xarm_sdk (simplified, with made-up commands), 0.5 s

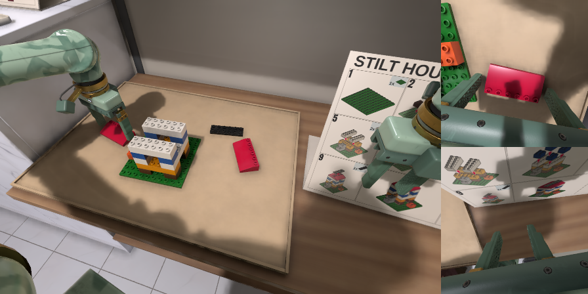R 497 -126 131, 0 0 -100, 23 -97 0, 43. L 448 494 38, 0 0 -100, 7 100 0, 106. Base. Head 27 48. Camera 195 36 441, 60 30 -74, 45 -89 0
right.set_servo_cartesian([496.8, -125.7, 130.8, 179.8, 0.3, 13.2])
right.set_gripper_position(335)
left.set_servo_cartesian([447.8, 493.8, 38.2, -179.8, 0.3, 175.8])
left.set_gripper_position(821)
base.move(0.0, 0.0, 0.0)
head.move(27.0, 48.0)

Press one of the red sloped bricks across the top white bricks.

right.set_servo_cartesian([496.7, -125.8, 130.8, 179.8, 0.3, 13.2])
left.set_servo_cartesian([448.5, 493.1, 27.9, -179.7, 0.3, 175.7])
left.set_gripper_position(424)
base.move(0.0, -0.1, 0.0)
head.move(26.9, 48.1)
